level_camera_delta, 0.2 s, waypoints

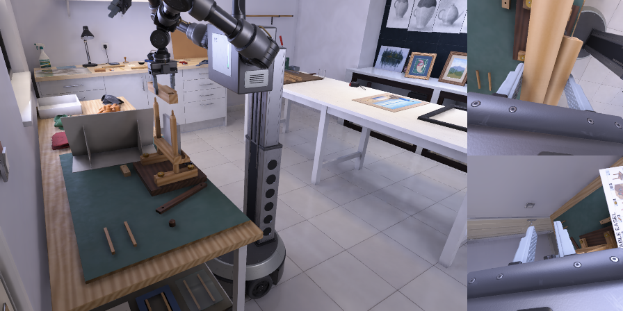R -553 22 1532, -27 51 -82, -26 78 57, 30. L -289 321 1297, 0 100 0, 85 0 52, 62. Base. Camera 736, 1 43 90, 100 -1 0

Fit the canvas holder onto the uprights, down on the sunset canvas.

R500500499 L499514499500500500490 B500500500
